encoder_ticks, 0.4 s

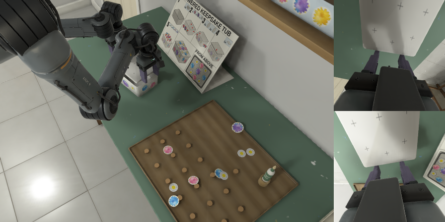R joints 11 3 -34 88 55 -101 -111, 433 -114 120, -2 0 -100, 100 0 -2, 57. L joints 13 3 -39 86 62 -102 -113, 434 100 121, -1 2 -100, -100 0 1, 56. Torso joints 607. Base. Camera -53 -727 923, 41 43 -81, 71 -70 -1
2168,2077,1657,3049,2676,902,784,57,2199,2078,1601,3021,2748,893,761,56,607,0,0,2048

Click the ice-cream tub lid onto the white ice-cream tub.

2172,2080,1653,3056,2676,890,788,57,2210,2082,1589,3022,2759,874,760,56,606,0,0,2048
